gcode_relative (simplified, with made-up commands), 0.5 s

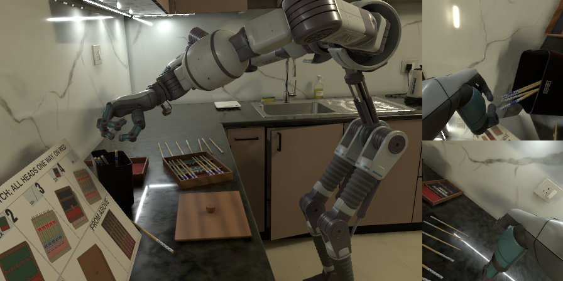R 676 -332 1067, 0 0 -100, 100 0 0, 119, tips 21 -14 152, 30 130 154, 6 130 154. L 915 404 1032, 28 71 -65, -95 11 -29, 0, tips 24 -43 133, 27 -74 135, 8 -54 93. Base. Camera 814 1361 1284, -16 -95 -28, -98 18 -4

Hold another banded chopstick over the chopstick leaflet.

T2 G91 G1 X-6.7 Y-8.4 Z-17.8 A5.3 B-12.6 C-15.9 S0.0
